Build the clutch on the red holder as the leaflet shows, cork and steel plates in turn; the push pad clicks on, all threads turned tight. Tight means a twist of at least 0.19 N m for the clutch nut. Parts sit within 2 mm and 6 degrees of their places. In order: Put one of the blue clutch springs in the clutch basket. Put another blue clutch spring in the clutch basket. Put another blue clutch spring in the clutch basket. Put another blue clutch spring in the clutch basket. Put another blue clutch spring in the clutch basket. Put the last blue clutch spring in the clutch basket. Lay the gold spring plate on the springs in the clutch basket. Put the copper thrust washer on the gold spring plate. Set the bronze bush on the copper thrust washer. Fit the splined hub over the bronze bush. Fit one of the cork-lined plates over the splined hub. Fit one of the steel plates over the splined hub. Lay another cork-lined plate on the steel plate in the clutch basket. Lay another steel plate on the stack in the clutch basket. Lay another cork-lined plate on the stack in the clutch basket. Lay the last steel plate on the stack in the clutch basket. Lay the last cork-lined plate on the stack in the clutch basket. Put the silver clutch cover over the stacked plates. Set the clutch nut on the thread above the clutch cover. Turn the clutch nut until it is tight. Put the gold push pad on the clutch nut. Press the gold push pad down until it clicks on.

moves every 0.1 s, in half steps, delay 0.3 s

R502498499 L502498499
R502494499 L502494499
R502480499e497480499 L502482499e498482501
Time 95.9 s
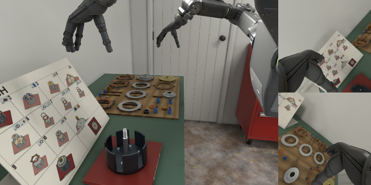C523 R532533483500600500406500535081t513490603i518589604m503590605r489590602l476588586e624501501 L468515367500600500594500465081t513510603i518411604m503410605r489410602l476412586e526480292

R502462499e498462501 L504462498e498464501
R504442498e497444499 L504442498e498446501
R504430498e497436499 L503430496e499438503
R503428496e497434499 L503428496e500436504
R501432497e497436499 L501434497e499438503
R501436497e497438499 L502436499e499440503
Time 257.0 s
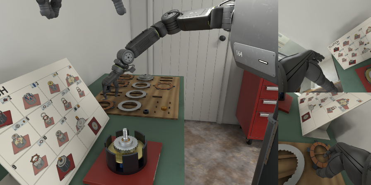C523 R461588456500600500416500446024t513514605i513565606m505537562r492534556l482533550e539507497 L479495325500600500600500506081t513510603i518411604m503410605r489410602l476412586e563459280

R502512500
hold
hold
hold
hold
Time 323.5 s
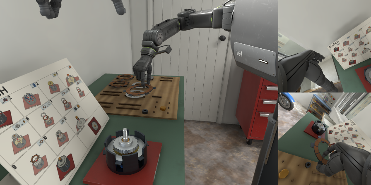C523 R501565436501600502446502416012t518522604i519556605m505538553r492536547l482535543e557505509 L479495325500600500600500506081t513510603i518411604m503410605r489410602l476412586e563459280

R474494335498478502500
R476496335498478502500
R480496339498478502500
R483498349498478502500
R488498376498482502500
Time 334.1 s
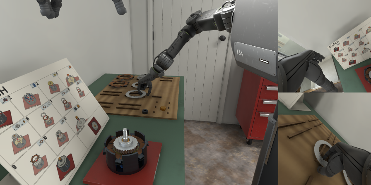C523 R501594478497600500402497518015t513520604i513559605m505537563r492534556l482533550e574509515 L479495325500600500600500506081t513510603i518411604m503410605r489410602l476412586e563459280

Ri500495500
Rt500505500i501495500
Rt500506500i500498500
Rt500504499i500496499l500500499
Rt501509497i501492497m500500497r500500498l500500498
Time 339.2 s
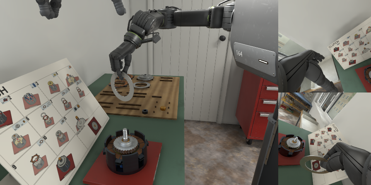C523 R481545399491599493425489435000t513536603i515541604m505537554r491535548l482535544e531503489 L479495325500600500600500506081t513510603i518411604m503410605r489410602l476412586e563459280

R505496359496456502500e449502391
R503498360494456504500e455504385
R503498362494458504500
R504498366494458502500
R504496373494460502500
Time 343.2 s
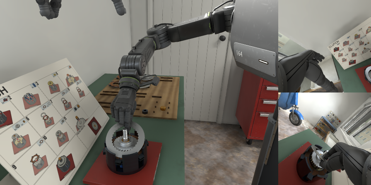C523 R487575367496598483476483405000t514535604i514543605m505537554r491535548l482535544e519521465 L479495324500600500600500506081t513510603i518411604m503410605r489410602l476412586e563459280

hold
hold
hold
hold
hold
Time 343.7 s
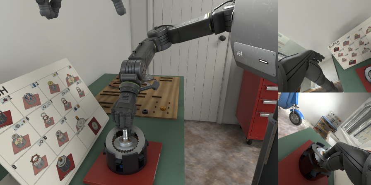C523 R487578367496599483476483405000t514535604i514543605m505537554r491535548l482535544e520523465 L479495324500600500600500506081t513510603i518411604m503410605r489410602l476412586e563459280

R502498500t500507498
hold
hold
Rt501507497
Rt501505498i501495498
Rt500502499i500498499
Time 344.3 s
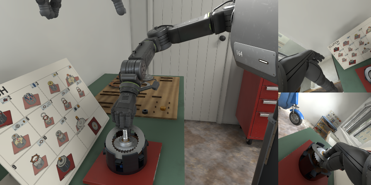C523 R487578367496599483476483405000t513535604i514543605m505537554r491535548l482535544e520523465 L479495324500600500600500506081t513510603i518411604m503410605r489410602l476412586e563459280

Rt500499500i500501500
Rt500499500i500501500
Rt500498500i500502500
Rt500498500i500503500
Rt500494500i499506500m500500501r500500501l500500501
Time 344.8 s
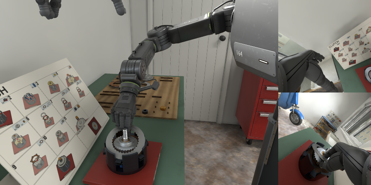C523 R487578367496599483476483405000t513534604i514545605m505537554r491535548l482535544e520523465 L479495324500600500600500506081t513510603i518411604m503410605r489410602l476412586e563459280

Rt500489500i499509500m500501503r500500503l500500502
Rt500489500i499509500m500500504l500500503
Rt500491500i498510501r500500503l501498504
Rt500495500i498510502m500500502
Ri498511502m500500502r500500502l500500501
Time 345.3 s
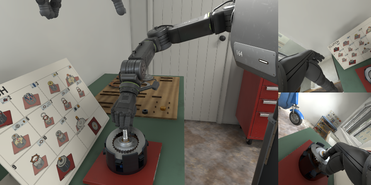C523 R487578367496599483476483405006t513525604i514549604m505538556r491535550l482535545e520523465 L479495324500600500600500506081t513510603i518411604m503410605r489410602l476412586e563459280

Rt500499500i498512502r500500502l500500502
Rt500501500i498513502m500500502
Rt500503500i498513502
Ri498514502m500500502r500499501
R502500498t499504500i497515502
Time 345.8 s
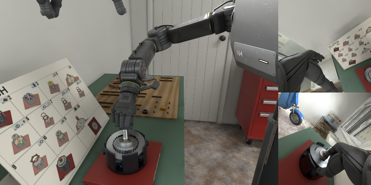C523 R487578368496599483476483405014t513518604i513551604m505537560r491535554l482533549e520523465 L479495325500600500600500506081t513510603i518411604m503410605r489410602l476412586e563459280

Rt499504500i497516502
R502500500t499504500
R502500502t499504500i497516502
R502500504i498516502
R502500504t500503499i498516501
R502500504
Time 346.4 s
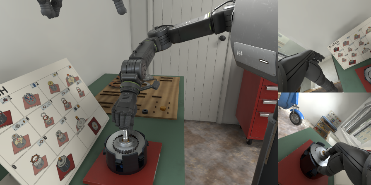C523 R488578368496599483476483405011t513521605i513553605m506537562r491534555l482533550e520523465 L479495325500600500600500506081t513510603i518411604m503410605r489410602l476412586e563459280

hold
R502498502i498512501
hold
Rt500499501i498510501
Ri498508501
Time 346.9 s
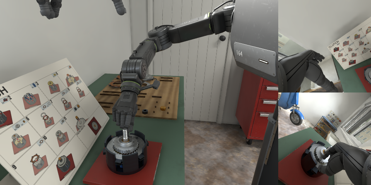C523 R488578370496599483476483405011t513524604i513558605m506537562r491534555l482533550e521523467 L479495325500600500600500506081t513510603i518411604m503410605r489410602l476412586e563459280

Ri498507500
Rt500499500
Ri499506500
R500496498i499505500
R500482498
R500462500i499504500
R500430508498504500500
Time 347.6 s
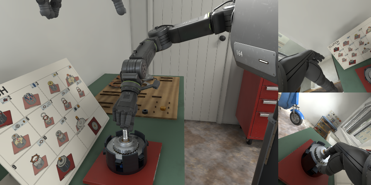C523 R488578370496599483476483405013t512523605i512559606m506537562r491534555l482533550e521523467 L479495325500600500600500506081t513510603i518411604m503410605r489410602l476412586e563459280

R502410526500510500500t500496500i500503500
R500416560500526500500t500491500i501504500
R496438598502540500500i501502500e535460584
R492468631504554498500
R490488653504564498500
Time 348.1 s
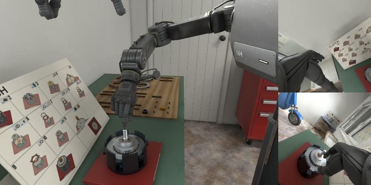C523 R488568371495599483473483405017t512521605i512564606m506537562r491534555l482533550e521519469 L479495324500600500600500506081t513510603i518411604m503410605r489410602l476412586e563459280

R490500663504568496500
R490508667504572496500
R489512669506572496500
R489516669506572496500
R489520669506572494500e584486569
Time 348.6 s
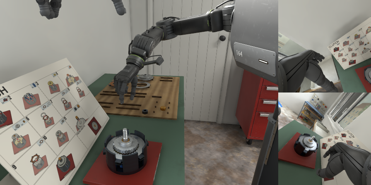C523 R485563398491599488440485422025t512514605i512565606m505537562r491534555l482533550e531514488 L479495325500600500600500506081t513510603i518411604m503410605r489410602l476412586e563459280

R489522669504572494500
R486524667504572494500
R486526667504572494500
R486528667502572494500
R487530669502572494500
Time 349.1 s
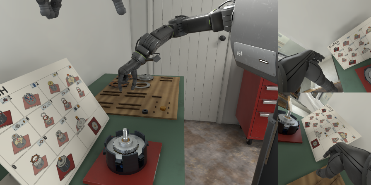C523 R483566430491599494410489458025t512514605i512565606m505537562r491534555l482533550e548513503 L479495325500600500600500506081t513510603i518411604m503410605r489410602l476412586e563459280

R488532667502572494500
R488534667502572494500
R488536667502570494500
R486536667502570494500
R486538667500570494500
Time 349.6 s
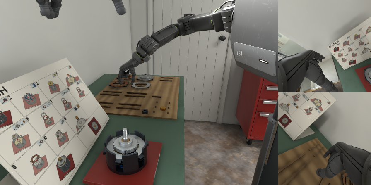C523 R480572463494600499400494505025t512514605i512565606m505537562r491534555l482533550e561511510 L479495325500600500600500506081t513510603i518411604m503410605r489410602l476412586e563459280

R488538665500570494500e494498498
R488538663498570496500e486502495
R490534653500566496500e479508491
R492528625500554496500
R496522592500540498500
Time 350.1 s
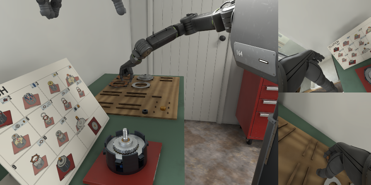C523 R477579495498600500413498550025t512514605i512565606m505537562r491534555l482533550e565511512 L479495325500600500600500506081t513510603i518411604m503410605r489410602l476412586e563459280

R497512554500524498500
hold
hold
hold
hold
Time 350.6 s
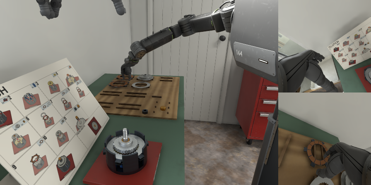C523 R475584516500600499432501574025t512514605i512565606m505537562r491534555l482533550e562512511 L479495325500600500600500506081t513510603i518411604m503410605r489410602l476412586e563459280

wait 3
R502500496
hold
hold
R502498498
hold
hold
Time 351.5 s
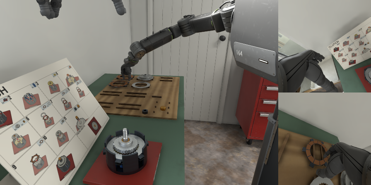C523 R475585516500600499433501574025t512514605i512565606m505537562r491534555l482533550e562513510 L479495325500600500600500506081t513510603i518411604m503410605r489410602l476412586e563459280

R498506498500502502500
R496514496
R492530495502504500500
R492540495502504500500
R494542494502504500500
R498540496
R500530498
R500522498
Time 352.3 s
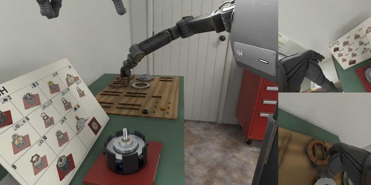C523 R474587515500600500434500575025t512514605i512565606m505537562r491534555l482533550e559515509 L479495325500600500600500506081t513510603i518411604m503410605r489410602l476412586e563459280

hold
hold
hold
Ri500499499
hold
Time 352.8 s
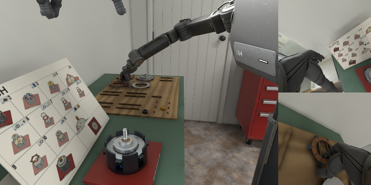C523 R473595515500600500435500576024t512514605i512565606m505537562r491534555l482533550e557517507 L479495325500600500600500506081t513510603i518411604m503410605r489410602l476412586e563459280

hold
R502498498498500498500
R502496498t501500500
R502494500496500498500
R502492500496500498500i500501501
hold
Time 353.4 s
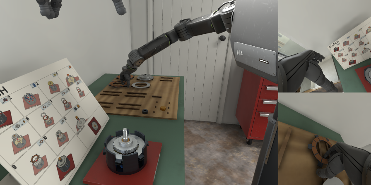C523 R473595515500600500435500576024t512514604i512564605m505537562r491534555l482533550e557517507 L479495325500600500600500506081t513510603i518411604m503410605r489410602l476412586e563459280

hold
hold
Rt499503500i500496500
Rt499505500i500494500
Rt500505500i500493500
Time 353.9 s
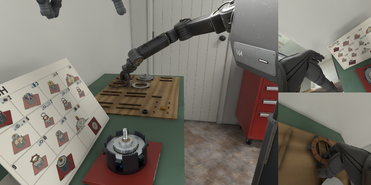C523 R473594515501600498435503576024t513514604i512565606m505537562r491534555l482533550e557517507 L479495325500600500600500506081t513510603i518411604m503410605r489410602l476412586e563459280

Rt500504500i500493500
Rt500504500i500493500
Rt501507499i501491498l500500499
Rt502515496i503484495m500500497r500500497l501500498
Rt502522493i503479492
Rt502523493i503480492l501500498
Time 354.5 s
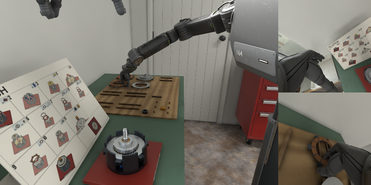C523 R473594515501600498435503576017t512518605i512558606m506537562r491534555l482533550e557517507 L479495325500600500600500506081t513510603i518411604m503410605r489410602l476412586e563459280

Rt502524493i504478492m500500497r500500498l501500498
Rt502524492r500500498
Rm500500497r500500498l500500498
Rt503524492i500477491m500500497r500500498l500500498
Rt504523492i499476490r500500498
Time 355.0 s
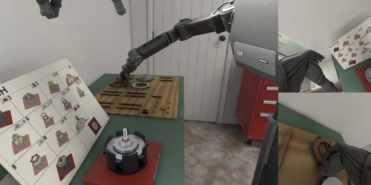C523 R473594515501600498435503576014t513520604i513555605m506537559r491534552l482533548e557517507 L479495325500600500600500506081t513510603i518411604m503410605r489410602l476412586e563459280

Rt506523492i501476490m500500498r500501498l500501498
R502496498m500500498r500501498
R500492494
R502480498t506521493i502479492r500501499l500501499
R504460498
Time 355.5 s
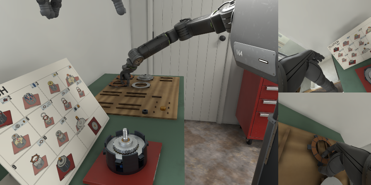C523 R473594516501600498435502576011t510522604i520555606m506537555r492534549l482533545e557517508 L479495325500600500600500506081t513510603i518411604m503410605r489410602l476412586e563459280

R504438494500498500500r500501499
R506424474500488500500t501521493
R509422445500476500500
R512430409502462500500t500524492i504477491
R514442379502448500500
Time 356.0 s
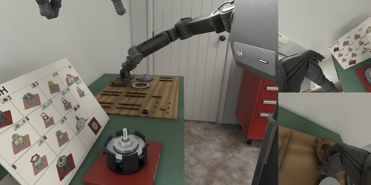C523 R473589515501600498435503576013t516521604i512555605m506537553r492535547l482535543e558515508 L479495325500600500600500506081t513510603i518411604m503410605r489410602l476412586e563459280

R517452357502438500500
R518458347500434500500t500523492e500486502
R520462342500432500500
R520464340498432500500
R520466340498430500500
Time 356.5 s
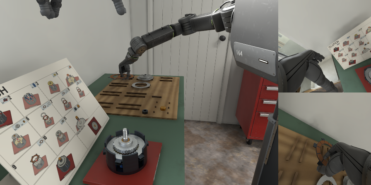C523 R475577498502600499418502558012t515521604i512555605m506537553r492536547l482535543e563511511 L479495325500600500600500506081t513510603i518411604m503410605r489410602l476412586e563459280

R520466340498430502500
R520468338500430502500
R522470338500430502500
R522474338500430500500e440504470
R520476340498430500500
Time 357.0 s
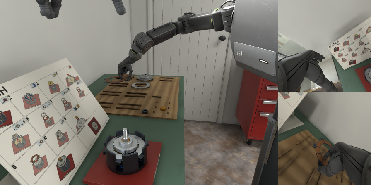C523 R478571472502600500402502521012t514521604i513555605m506537553r492536547l482535543e560510510 L479495325500600500600500506081t513510603i518411604m503410605r489410602l476412586e563459280

R520478340498430500500
R520480338498430500500
R520482338498430502500
R520486338498430502500
R522488338498430502500e415504419
